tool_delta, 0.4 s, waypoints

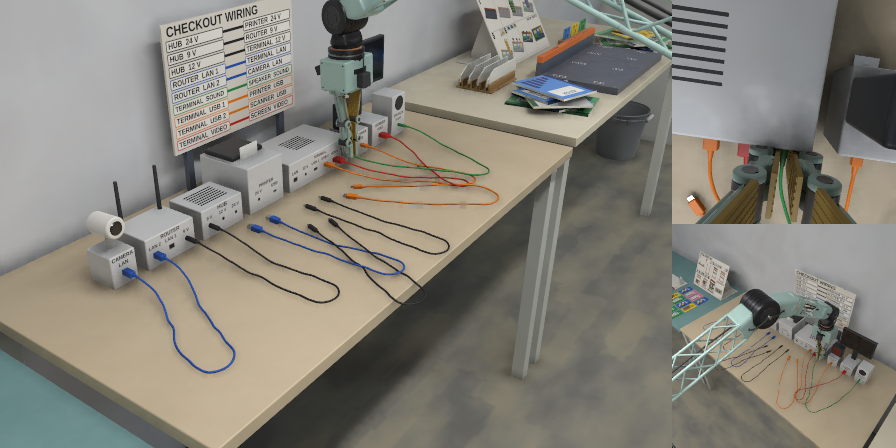R 30 717 1772, 3 100 -3, 59 0 81, 7. Base. Camera 1567, 0 47 88, 100 1 0

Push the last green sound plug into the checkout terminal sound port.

R499500500500504500510
